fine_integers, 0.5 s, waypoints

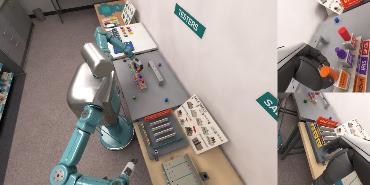R 280 -484 188, 0 0 -100, 51 86 0, 96, tips 15 -12 123, 24 105 124, 4 106 125. L 297 426 131, 2 -1 -100, -94 33 -2, 24, tips 15 -26 124, 25 -65 125, 6 -65 125. Base. Camera 355 -535 1114, -4 56 -83, 100 4 -2
27989,-48392,18811,8221,30319,-24,9600,1509,-1200,12308,2399,10535,12437,421,10632,12533,29732,42603,13091,-18156,25522,-316,2402,1525,-2558,12396,2465,-6470,12492,575,-6451,12502,0,0,0

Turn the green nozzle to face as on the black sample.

27993,-48402,18796,8238,30319,-1,9600,1500,-1198,12309,2322,10564,12425,414,10632,12533,26966,49582,17508,-18209,25574,-128,3812,1518,-2010,12395,2367,-7291,12487,575,-7351,12502,8,-7,-3
